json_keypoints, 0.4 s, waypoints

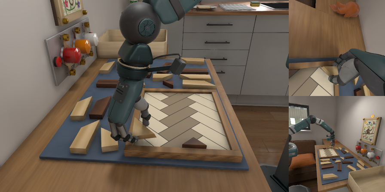R 678 39 66, -36 -25 -90, 83 35 -43, 30, tips 15 23 124, 24 66 125, 6 69 125. Base. Camera 773 446 382, -24 -85 -48, -96 28 -2
{"arm": {"points": [720.4, 68.7, 173.9, 657.0, 30.0, 76.4, 698.3, 47.5, 55.2], "thumb": [15.2, 22.9, 124.0], "index": [24.0, 66.2, 125.4], "middle": [6.2, 68.8, 124.7]}, "base": [0.0, 0.0, 0.000]}

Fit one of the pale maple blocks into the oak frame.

{"arm": {"points": [670.4, 70.9, 185.5, 654.2, 31.0, 72.1, 685.9, 45.8, 67.8], "thumb": [15.1, 27.5, 123.4], "index": [23.6, 63.0, 124.8], "middle": [6.3, 67.1, 124.2]}, "base": [0.0, 0.0, -0.001]}
